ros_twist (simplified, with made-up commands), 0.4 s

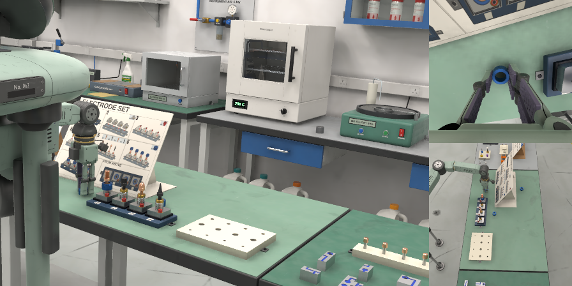R 781 187 23, 0 0 -100, -46 -89 0, 30. Base. Camera -709 -738 584, 93 31 -22, 33 -94 7

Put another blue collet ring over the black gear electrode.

twist: {linear: {x: 0.000, y: 0.000, z: 0.013}, angular: {x: 0.00, y: 0.00, z: 0.00}}
gripper: {position: 0.021}
cmd_vel: {linear: {x: 0.000, y: 0.000}, angular: {z: 0.000}}
